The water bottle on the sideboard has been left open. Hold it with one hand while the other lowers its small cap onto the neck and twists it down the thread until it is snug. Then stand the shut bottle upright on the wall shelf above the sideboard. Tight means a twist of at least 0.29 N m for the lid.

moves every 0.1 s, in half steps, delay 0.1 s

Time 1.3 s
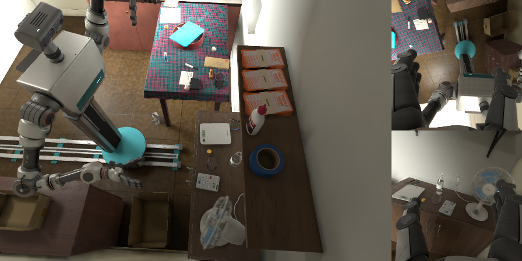C564 R438752316599507508510468406126t500425645i523574647m500574647r477574647e298764302 L451636451500600500468500405126t500576645i523426647m500426647r477426647e403619506

hold
R500504500 L500506500
R500518500e500518500 L500518500e500518500
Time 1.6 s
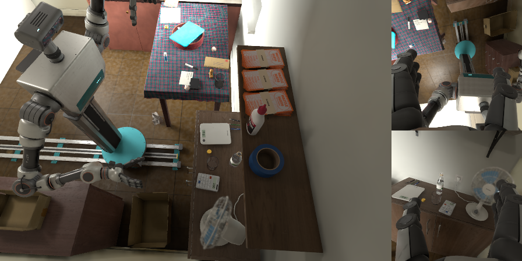C564 R438752316599507508510468406126t500425645i523574647m500574647r477574647e298764302 L451636451500600500468500405126t500576645i523426647m500426647r477426647e403619506

R500534500e501534498 L500532500e501536498
R500546500e500544500 L500544500e500544500
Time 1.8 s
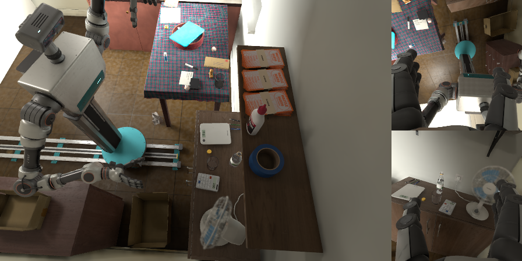C564 R438757316599507508510468406126t500425645i523574647m500574647r477574647e298768302 L451640451500600500468500405126t500576645i523426647m500426647r477426647e403623506

R501552498e500548506 L501552498e500544506
R500550500e500546506 L500550500e500542504
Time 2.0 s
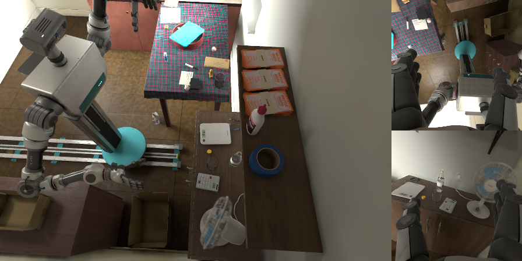C564 R438762316599507508510468406126t500425645i523574647m500574647r477574647e298773303 L451646451500600500469500405126t500576645i523426647m500426647r477426647e403628507

R500542500e499542502 L500542500e499540502
R500538500e501538498 L500538500e501540498
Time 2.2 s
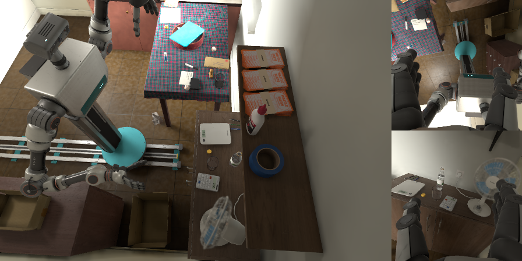C564 R438766316599507508510468406126t500425645i523574647m500574647r477574647e298776303 L451650451500600500469500405126t500576645i523426647m500426647r477426647e403630507

R500536500e501538498 L500538500e501540498
R500534500e501538498 L500536500e499540497
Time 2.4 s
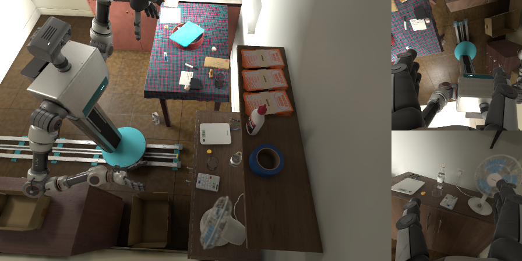C564 R438771316599507508510468406126t500425645i523574647m500574647r477574647e298780303 L451654451500600500469500405126t500576645i523426647m500426647r477426647e403635507

R500526500e501530492 L500524500e499536491
Re501514492 L500510500e501520492
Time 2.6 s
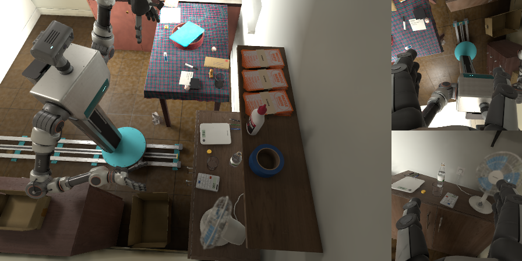C564 R438774316599507508510468406126t500425645i523574647m500574647r477574647e298785303 L451658451500600500468500405126t500576645i523426647m500426647r477426647e403639507

hold
hold
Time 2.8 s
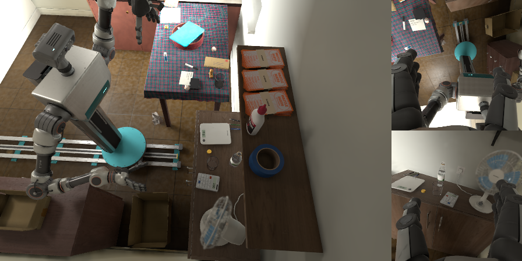C564 R438775316599507508510468406126t500425645i523574647m500574647r477574647e298787302 L451658451500600500468500405126t500576645i523426647m500426647r477426647e403642505

hold
hold
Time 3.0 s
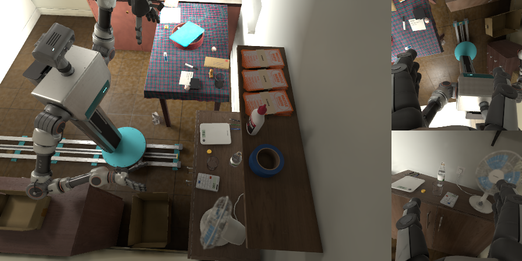C564 R438775316599507508510468406126t500425645i523574647m500574647r477574647e298786302 L451658451500600500468500405126t500576645i523426647m500426647r477426647e403642506

B501500500
B508502500
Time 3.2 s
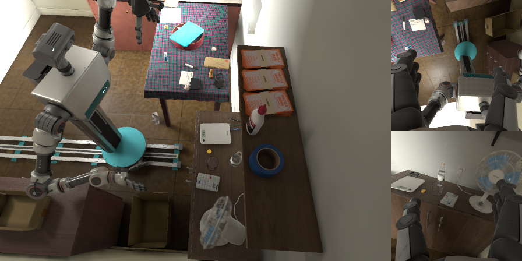C564 R438775316599507508510468406126t500425645i523574647m500574647r477574647e298786302 L451658451500600500468500405126t500576645i523426647m500426647r477426647e403642506

B519506500
B532509499
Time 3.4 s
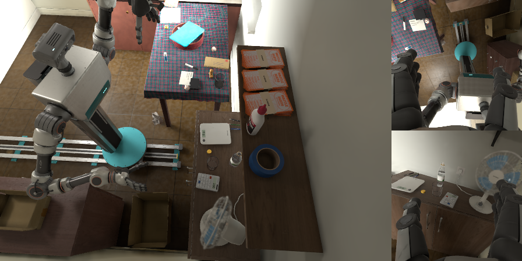C564 R440774315599507508510468406126t500425645i523574647m500574647r477574647e299786302 L452658451501600500468500405126t500576645i523426647m500426647r477426647e404642506

B544512499
B552515499
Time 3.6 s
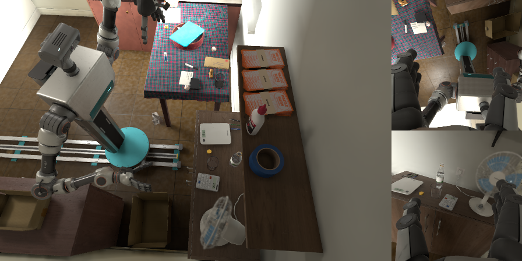C564 R448774315599507508509468406126t500425645i523574647m500574647r477574647e306786302 L460658451501600500468500405126t500576645i523426647m500426647r477426647e411642505

B557516499
B558516498
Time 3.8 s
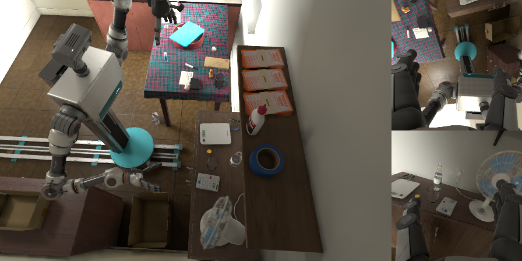C564 R465775314599507508509468406126t500425645i523574647m500574647r477574647e324786301 L479658449500600500468500405126t500576645i523426647m500426647r477426647e430642504

B557516498
B552515499
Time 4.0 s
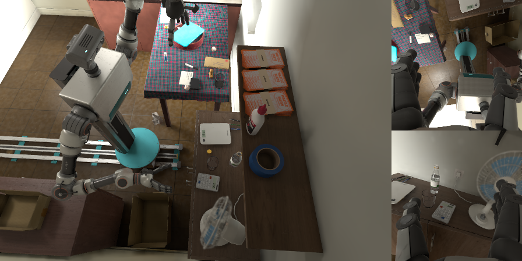C564 R475775313599507507509468406126t500425645i523574647m500574647r477574647e331786300 L489658448500600500468500405126t500576645i523426647m500426647r477426647e437642504

B545513500
B535510499
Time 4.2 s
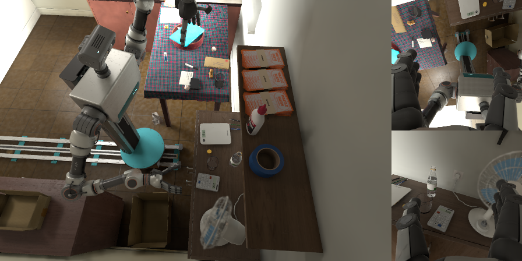C564 R487775312599507507509468406126t500425645i523574647m500574647r477574647e343786300 L501658448500600500468500405126t500576645i523426647m500426647r477426647e450642503

B524507499
B511503500
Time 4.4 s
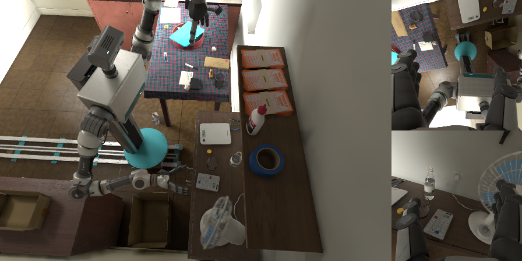C564 R495775312599507507509468406126t500425645i523574647m500574647r477574647e352786299 L509659447500600500468500405126t500576645i523426647m500426647r477426647e458642502

hold
hold
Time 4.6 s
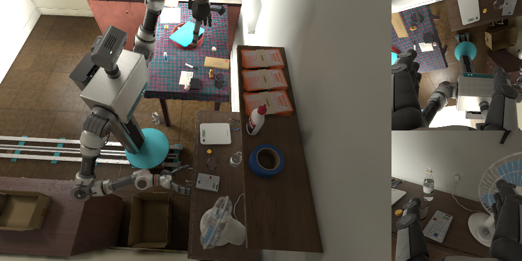C564 R496775312599507507509468406126t500425645i523574647m500574647r477574647e355786299 L511659447500600500468500405126t500576645i523426647m500426647r477426647e462642502

hold
hold
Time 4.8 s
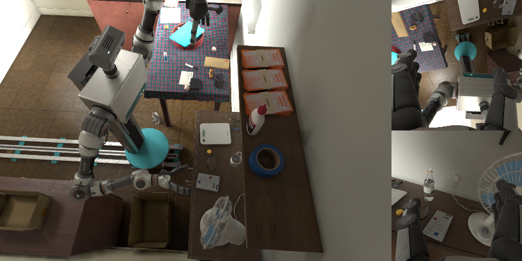C564 R495775312600507507509468406126t500425645i523574647m500574647r477574647e355786299 L508658447500600500468500405126t500576645i523426647m500426647r477426647e461642502

hold
hold
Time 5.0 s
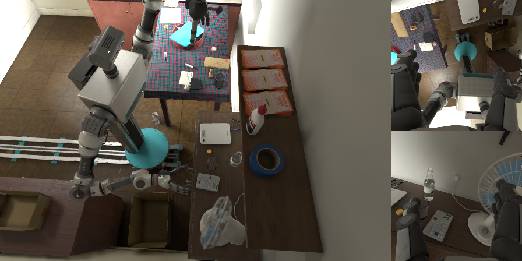C564 R495775312600507507509468406126t500425645i523574647m500574647r477574647e354786299 L509658447500600500468500405126t500576645i523426647m500426647r477426647e461642502

hold
hold
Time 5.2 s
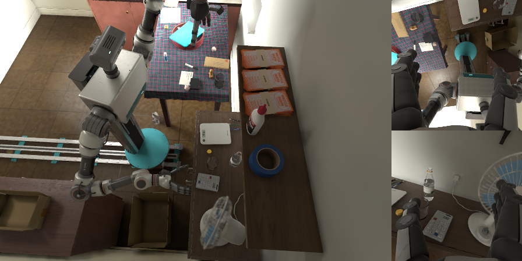C564 R495775312599507507509468406126t500425645i523574647m500574647r477574647e355786299 L510658447500600500468500405126t500576645i523426647m500426647r477426647e461642502

hold
R511506504501498503500t500501500i500499500m500499500r500499500 L498528489500490500500t500499500i500501500m500501500r500501500e510506512
